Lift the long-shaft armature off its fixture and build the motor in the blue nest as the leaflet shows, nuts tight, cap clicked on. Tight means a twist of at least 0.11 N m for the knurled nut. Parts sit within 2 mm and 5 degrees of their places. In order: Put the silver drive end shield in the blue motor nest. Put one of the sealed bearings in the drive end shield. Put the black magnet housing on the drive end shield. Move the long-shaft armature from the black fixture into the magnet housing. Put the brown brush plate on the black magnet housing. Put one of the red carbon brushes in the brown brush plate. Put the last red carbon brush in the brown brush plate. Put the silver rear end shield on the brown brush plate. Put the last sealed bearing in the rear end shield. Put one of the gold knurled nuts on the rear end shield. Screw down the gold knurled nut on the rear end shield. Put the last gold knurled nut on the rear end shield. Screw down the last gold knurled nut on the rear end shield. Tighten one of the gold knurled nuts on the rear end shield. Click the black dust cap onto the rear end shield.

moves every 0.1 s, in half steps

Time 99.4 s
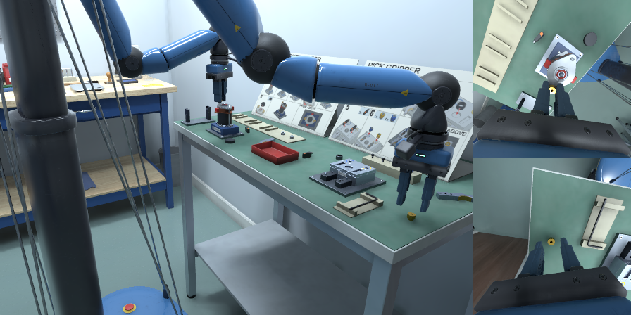C521 R592588412500600500421500561034e515517431 L486568571500600500434500425015e417530537

L497506501500610500500
L499506502500610500500
L499506502500610500500
L499506502500610500500
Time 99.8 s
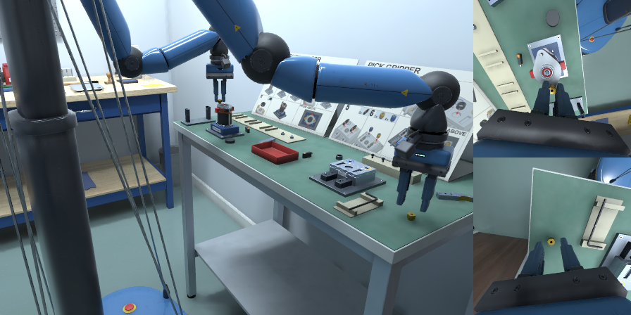C521 R592588412500600500421500561034e515517431 L486568571500600500400500499015e416530537

L499506502500610500500
L499506502502608501500
L501506503502608501500
L501506503500610500500
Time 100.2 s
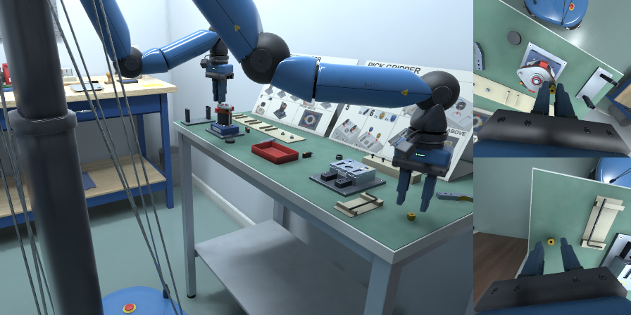C521 R592588412500600500421500561034e515517431 L485568571500600500432500573015e416530537

L501506503500610500500
L502506501500610500500
L502506501500610500500
L502506501500610500500
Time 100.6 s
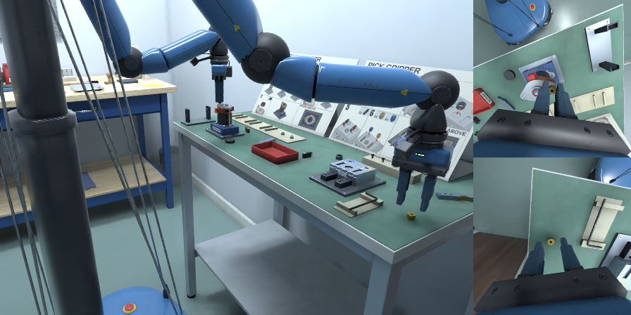C521 R592588412500600500421500561034e515517431 L485568571500600500509500600015e416530537

L502506501500610500500
L503506499500608500500
L503506499500608500500
L501506498500610500500
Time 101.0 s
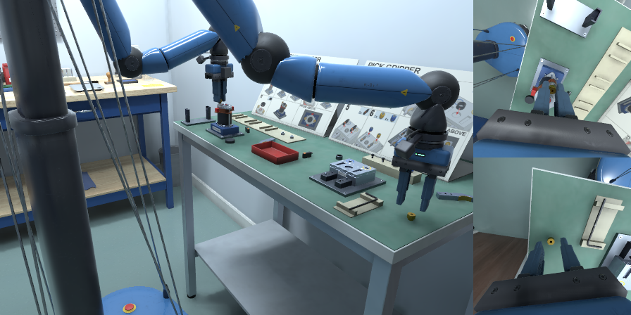C521 R592588412500600500421500561034e515517431 L486568571500600500579500561015e417530537

L501506498500610500500
L501506498500610500500
L501506498500610500500
L499506497500610500500
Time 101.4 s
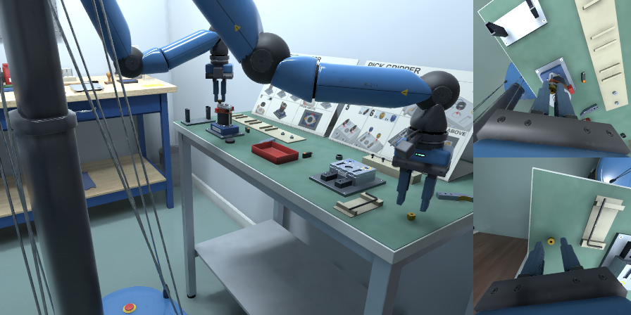C521 R592588412500600500421500561034e515517431 L486568571500600500600500492015e417530537

L499506497500610500500
L499506497500602500514
L499506497500564500508
hold
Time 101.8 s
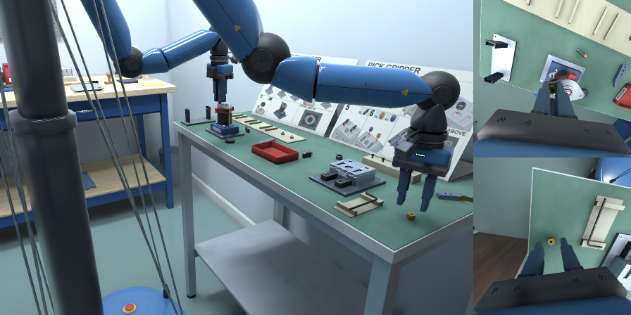C521 R592588412500600500421500561034e515517431 L486568571500600500566500425015e416530537

L498506499500504500500
L500500500
hold
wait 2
L500498500500450500500
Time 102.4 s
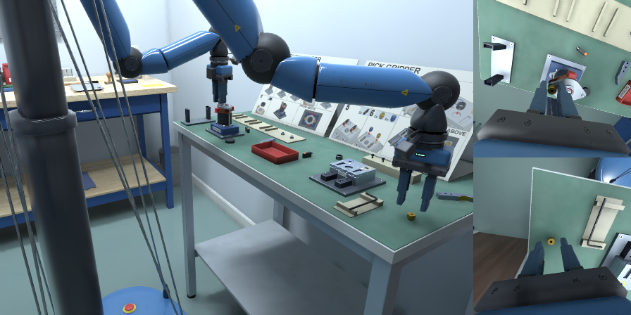C521 R592588412500600500421500561034e515517431 L486569571500600500563500422023e416531536

L500498500500400500500
L500500500500386500500
L500500500500384500500
L500498500500384500500
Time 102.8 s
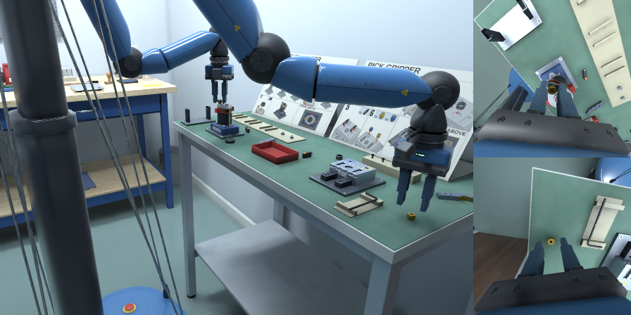C521 R592588412500600500421500561034e515517431 L486569571500600500600500494023e416531536

L500498500500384500500
L500500500498382499500
L500500500498382499500
L499500502500384500500
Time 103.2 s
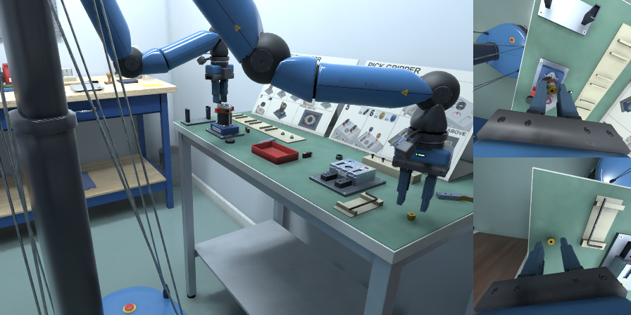C521 R592588412500600500421500561034e515517431 L486569571500600500575500566023e416530537

L498498499500384500500
L498498499500384500500
L500500500500384500500
L500500500500384500500
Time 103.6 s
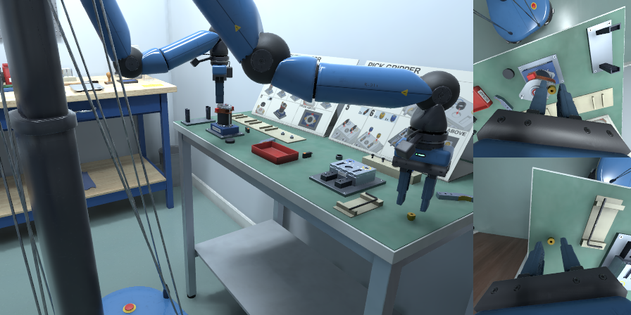C521 R592588412500600500421500561034e515517431 L486569571500600500484500599023e416531537

L500498500500384500500
L500498500500384500500
L500500500500384500500
L500500500500384500500
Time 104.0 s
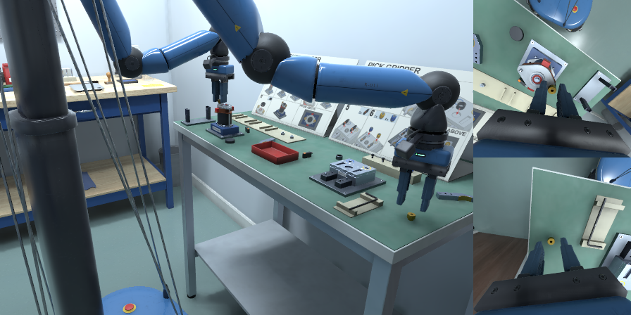C521 R592588412500600500421500561034e515517431 L486569571500600500419500558023e417530537

L500498500501384498500
L500498500501384498500
L498500499498384499500
L498500499498384499500
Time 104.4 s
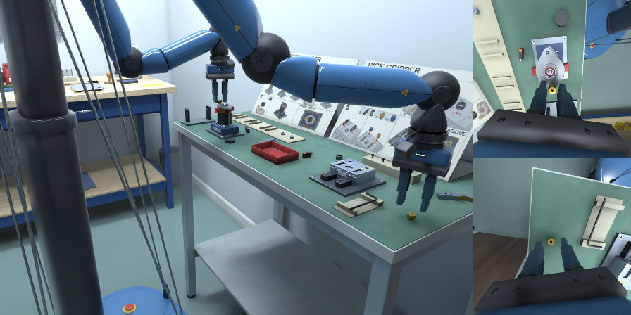C521 R592588412500600500421500561034e515517431 L486569571500600500407500463023e416530537

L500498500500382500500
L500498500500382500500
L500500500500384500500
L500500500500384500500
